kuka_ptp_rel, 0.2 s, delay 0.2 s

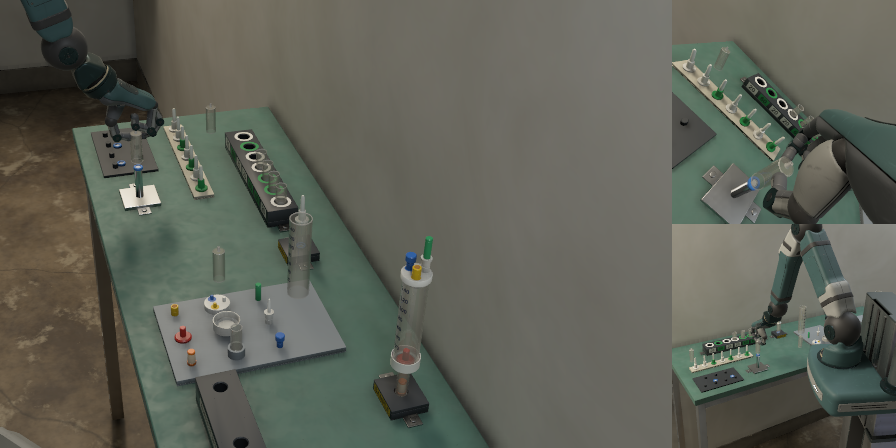R joints 63 32 131 -20 0, 284 -404 129, 0 0 -100, 45 -89 0, 8, tips 18 31 107, 18 62 108, 7 45 63. Torso joints 771. Base. Camera -1209 -820 980, 83 2 -56, 6 -100 6

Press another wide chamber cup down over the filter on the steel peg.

PTP_REL {A1 0.04, A2 1.80, A3 -0.47, A4 -1.42, A5 0.14}
GRIP(0.0)
SET_index({index_x 0.0, index_y -1.0, index_z -0.5})
SET_middle({middle_x 0.0, middle_y 0.0, middle_z -1.3})
